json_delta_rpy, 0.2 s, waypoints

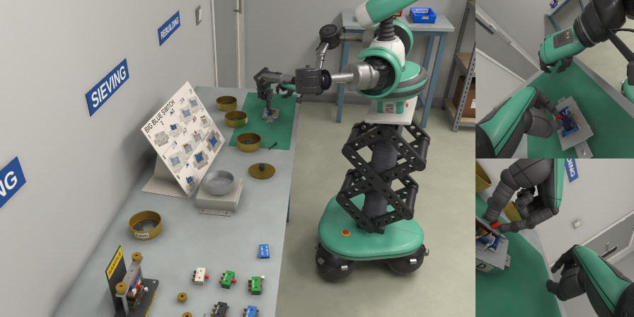R 505 -11 52, 52 -40 -76, 82 -1 57, 7, tips 15 32 124, 16 63 125, 6 44 74, -10 40 66, -21 39 59. L 514 134 47, -1 -1 -100, -27 96 -1, 0, tips 15 -36 125, 16 -58 126, 7 -44 65, -10 -42 58, -22 -41 52. Base. Camera -149 1889 953, 36 -76 -54, -91 -41 -2

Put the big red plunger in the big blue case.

{"right": {"position": {"x": 0.0, "y": -0.1, "z": 0.2}, "index": {"index_x": 0.0, "index_y": -0.4, "index_z": -0.1}, "middle": {"middle_x": 0.0, "middle_y": -0.1, "middle_z": 0.0}, "ring": {"ring_x": -0.1, "ring_y": 0.0, "ring_z": 0.0}, "little": {"little_x": 0.2, "little_y": -0.1, "little_z": 0.0}}, "left": {"position": {"x": 0.3, "y": 0.1, "z": -4.4}, "rotation": {"roll": 0.0, "pitch": -0.1, "yaw": 0.0}, "thumb": {"thumb_x": 0.9, "thumb_y": -7.6, "thumb_z": -2.1}, "index": {"index_x": 1.0, "index_y": 7.6, "index_z": -2.3}, "middle": {"middle_x": -0.1, "middle_y": 0.1, "middle_z": -0.2}, "ring": {"ring_x": -0.1, "ring_y": -0.1, "ring_z": -0.1}, "little": {"little_x": 0.6, "little_y": 0.8, "little_z": 0.6}}}
